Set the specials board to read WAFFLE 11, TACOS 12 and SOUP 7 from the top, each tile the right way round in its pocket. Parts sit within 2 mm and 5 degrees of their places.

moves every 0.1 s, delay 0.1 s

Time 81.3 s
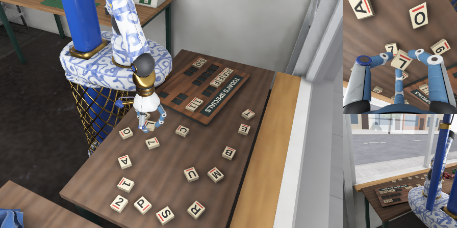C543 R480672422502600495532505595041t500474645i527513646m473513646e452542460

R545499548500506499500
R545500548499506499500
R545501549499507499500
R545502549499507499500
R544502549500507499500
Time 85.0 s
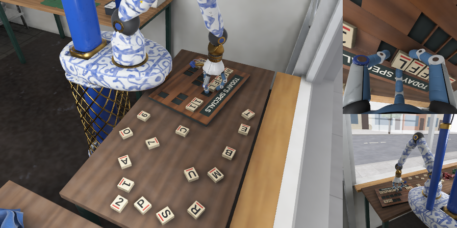C543 R544684491500600502559499581051t500465647i529516646m472514646e506550483

Ri506505500m493507501
Ri505504501m493507502
Rm493506502
Rm493506502
Rm493505502
R500498500
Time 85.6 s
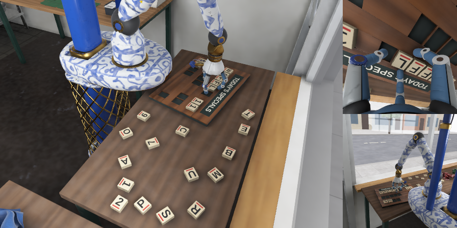C543 R544684492500600502559498581063t500461647i535521647m467520646e506550483

R500492500i501500501m493504502
R502485496500502501500i499498500m497501501
R504480490500507500500i498498499m503497499
R509480479500514500500i497498499
R513484467500521500500m504497499
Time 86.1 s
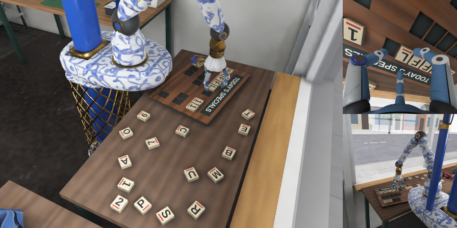C543 R545677489501600501565499576066t500461647i535520647m463522647e502547483

R519488455500529500500
R523492446500535500500
R525496440499539501500m501499500
R525500438499540501500
R525504439499540500500
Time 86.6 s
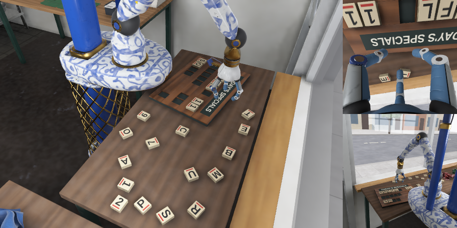C543 R556673462500600501596500527063t500461647i534520646m466520647e501550475

R525507439499540500500
R523508444499536500500
R520508453499530500500
R514507465499523499500
R509505477499515499500
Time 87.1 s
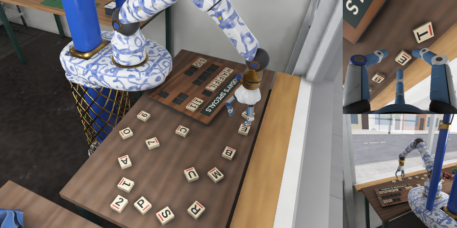C543 R568676434499600501593501464062t500461647i534520646m466520647e510564466

R505503488499508500500
R502501496499503500500
hold
R500500500
hold
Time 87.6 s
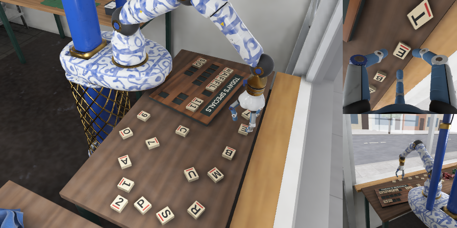C543 R570677429500600500589500454062t500461647i534520646m466520647e513568464

R500506502
R499515506
R499520506
R499519503t500501500m501499500
R499515501t500506500i495497500m506497500
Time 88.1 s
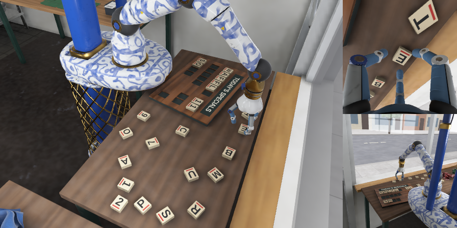C543 R569683431500600500589500454062t500461647i534520646m466520647e514570464

R500510500t500512500i490494500m510494500
R500505500i490494500m510494500
Rt500503499i497498499m504497499
Rt500503498i494497498m507497497
R500500500m507497497
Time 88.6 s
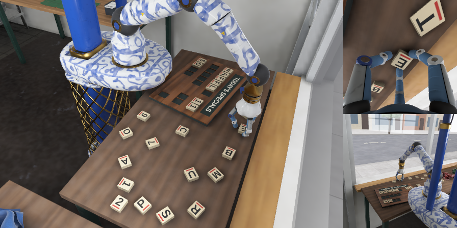C543 R569687431500600500589500454045t500472646i528515647m473514647e515573463

Rt500505499i491496498m509496498
Rm508497498
R500498500
R500493500i492498498
R499487502500499500500
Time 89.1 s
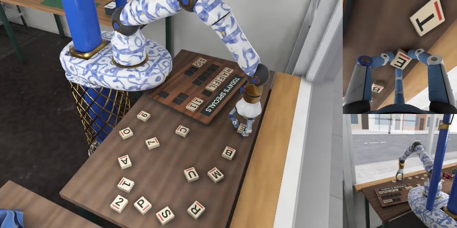C543 R569687431500600500589500454039t500476645i527513646m474512646e515573463

R496481506499496500500
R492478512499490501500
R487475523499482501500
R481475533499475502500
R474481542499468503500
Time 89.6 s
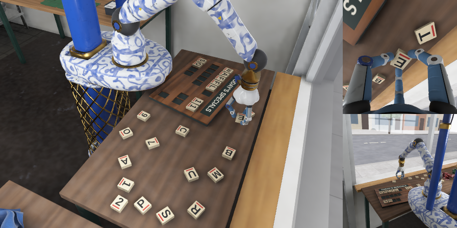C543 R565676438500600498596500472039t500476645i527513646m474512646e511563467

R471489549498463503500
R469495552498461503500
R469499552497461503500
R469503552497461503500
R469505550497462502500
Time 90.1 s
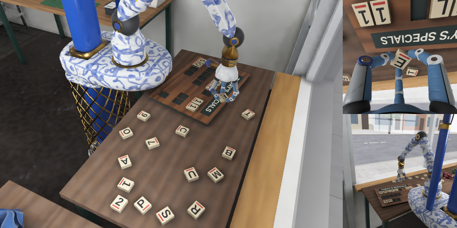C543 R550672463498600492592505538039t500476645i527513646m474512646e501548479

R473506543498467501500
R478506535498473501500
R486504524499481501500
R491503515500488501500
R496501507
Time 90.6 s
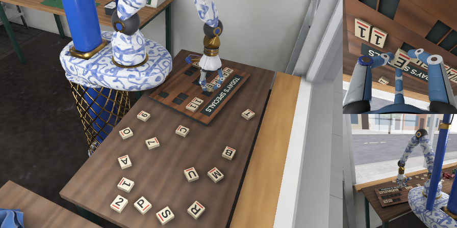C543 R539675482502599488563508577039t500476645i527513646m474512646e497542490

R499500502500499500500
R500500500
hold
R500503500
R503512500501498502500e511509491
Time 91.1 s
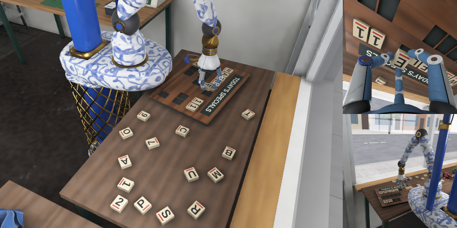C543 R538675483502599488561509579039t500476645i527513646m474512646e497542490

R505520500502496503500
R504519500502497502500
R501512501
R500505501
R500502501
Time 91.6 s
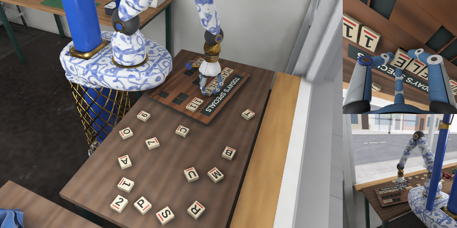C543 R539683484499599490557509582039t500476645i527513646m474512646e504547487

R500501503
R499500504502500500500
R499502502505500501500
R500503499508500501500
R500503497508500501500t500496501i497501499m504501499
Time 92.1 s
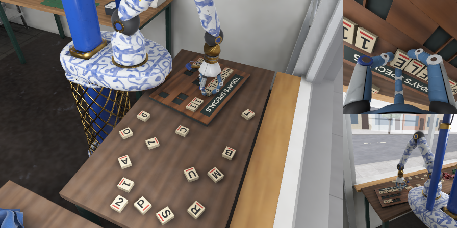C543 R539684485499600494557505582039t500476645i527512646m473511646e504548485

R500503497506500501500t500489501i503505500m497505500
R500502498504500501500t500486502i506507501m493508501
Rt500488501i506507500m492508501
Rt500491501i505505501m491509502
Ri502502500m491508502
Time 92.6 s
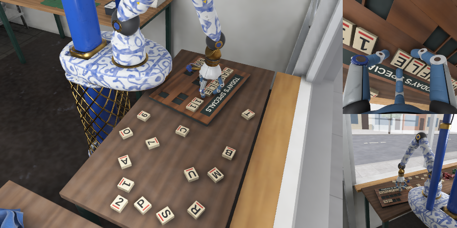C543 R539684484498600502557499582055t500464646i533518647m471516645e503550477

R500502500t500495501m492508502
Rt500496500m492507502
Rm492507502
R500497500t500498500m492506502
R501491500t500498500m494504502
R504484498500504500500t500504499i495497499m505496499
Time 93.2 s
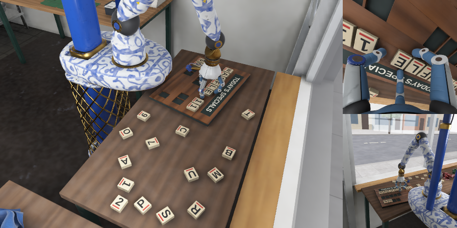C543 R539683484498600502557499582066t500458647i534520647m464522647e502549477

R507479494500510500500t500507499i492495498m512492497
R514481488500520500500t500503500i501500500m502497499
R522486482500530500500m499500501
R530490476499540500500i505503501m496502501
R535494472499548500500
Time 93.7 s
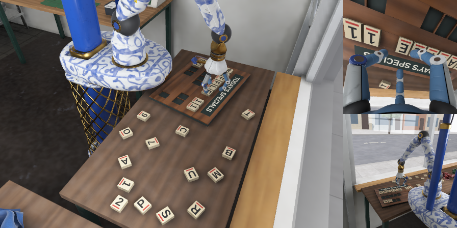C543 R545675479499600502577499563059t500462646i531518646m468519646e498547477

R537498470499551500500
R538501469499552500500
R538504470499552500500
R537506471498551500500
R534507474498546500500
